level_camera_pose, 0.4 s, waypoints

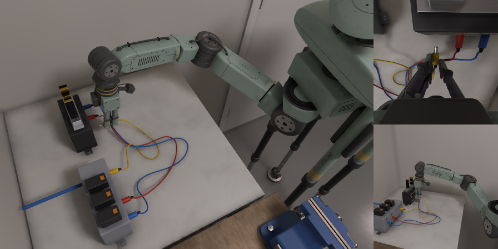R -205 801 575, -9 99 -5, -47 0 88, 13. Base. Camera 877, 5 81 58, 100 -7 0
R449700394491599495453500588013 B500500500

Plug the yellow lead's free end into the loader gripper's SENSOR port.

R447700393491599495453500588000
